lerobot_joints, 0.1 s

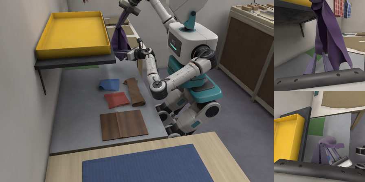R joints 145 28 -102 96 -74 103 -24, 461 -175 339, 48 -27 -84, -87 2 -50, 3. L joints 67 15 -79 118 7 -58 65, 480 -172 152, 67 -71 -21, -73 -69 0, 26. Torso joints 211. Base. Camera 657 1172 756, -19 -80 -56, -97 22 1
{"right_j1.pos": 145.1, "right_j2.pos": 28.1, "right_j3.pos": -101.7, "right_j4.pos": 96.0, "right_j5.pos": -74.3, "right_j6.pos": 102.9, "right_j7.pos": -24.0, "right_grip.pos": 2, "left_j1.pos": 67.3, "left_j2.pos": 15.2, "left_j3.pos": -79.2, "left_j4.pos": 118.1, "left_j5.pos": 6.9, "left_j6.pos": -57.9, "left_j7.pos": 65.0, "left_grip.pos": 20, "t1.pos": 210.6, "forward.pos": 0.0, "left.pos": 0.0, "turn_left.pos": 0.0}

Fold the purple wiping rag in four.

{"right_j1.pos": 145.2, "right_j2.pos": 26.6, "right_j3.pos": -102.4, "right_j4.pos": 94.7, "right_j5.pos": -74.0, "right_j6.pos": 103.9, "right_j7.pos": -21.2, "right_grip.pos": 0, "left_j1.pos": 66.3, "left_j2.pos": 12.4, "left_j3.pos": -79.3, "left_j4.pos": 118.0, "left_j5.pos": 4.0, "left_j6.pos": -63.2, "left_j7.pos": 66.2, "left_grip.pos": 20, "t1.pos": 210.6, "forward.pos": 0.0, "left.pos": 0.0, "turn_left.pos": 0.0}
